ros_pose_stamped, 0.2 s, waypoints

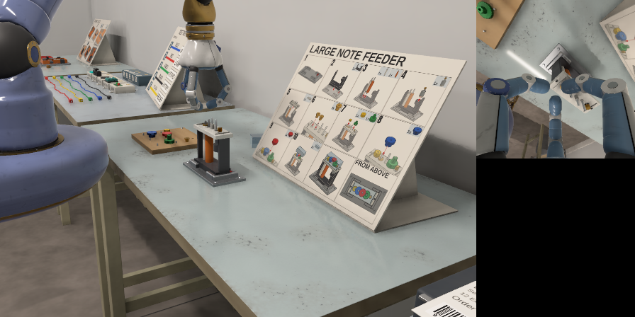R 425 -50 130, 1 0 -100, 22 -98 0, 18, tips 0 -17 133, 15 9 132, -14 8 132. Base. Camera 10 -937 340, 47 82 -32, 87 -49 1
pose: {position: {x: 0.4253, y: -0.0501, z: 0.1300}, orientation: {x: 0.994, y: 0.111, z: 0.004, w: 0.001}}
gripper: {position: 0.0179}
thumb: {thumb_x: 0.0000, thumb_y: -0.0174, thumb_z: 0.1326}
index: {index_x: 0.0145, index_y: 0.0087, index_z: 0.1325}
middle: {middle_x: -0.0145, middle_y: 0.0080, middle_z: 0.1322}
base: {forward: 0.0000, left: 0.0000, turn_left: 0.000}

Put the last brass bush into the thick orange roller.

pose: {position: {x: 0.4332, y: -0.0034, z: 0.1098}, orientation: {x: 0.984, y: 0.176, z: -0.001, w: 0.000}}
gripper: {position: 0.0188}
thumb: {thumb_x: 0.0000, thumb_y: -0.0170, thumb_z: 0.1326}
index: {index_x: 0.0154, index_y: 0.0091, index_z: 0.1325}
middle: {middle_x: -0.0147, middle_y: 0.0084, middle_z: 0.1321}
